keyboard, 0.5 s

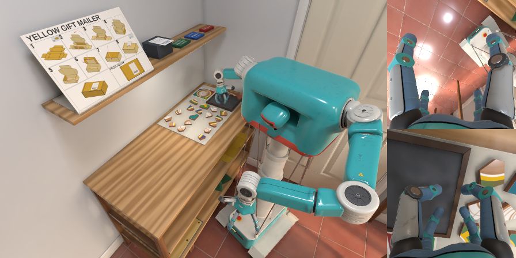R 173 912 1333, 15 99 -9, -93 11 -36, 45, tips 0 -29 123, 29 0 123, 0 29 124, -29 0 123. L 158 845 421, 0 100 0, -64 0 77, 126, tips 0 73 123, 73 0 123, 0 -73 123, -73 0 123. Base. Camera 1797, -3 66 75, 100 5 0

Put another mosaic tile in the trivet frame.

R> a63 s123 k2 q41 j6
